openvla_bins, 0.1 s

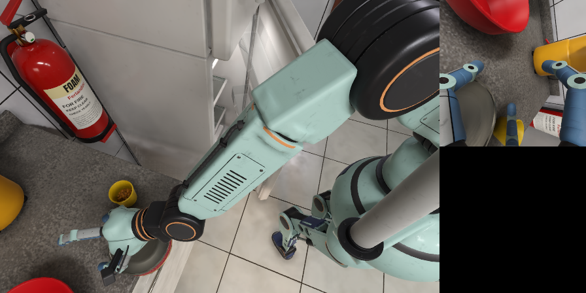R -271 202 509, -85 35 40, -39 -92 -1, 100, tips 0 -58 146, 50 29 147, -52 27 147. Camera 1510, 0 -52 -86

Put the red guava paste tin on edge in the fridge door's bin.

145 126 127 136 118 126 180 128 128 128 128 128 128 128 128 128
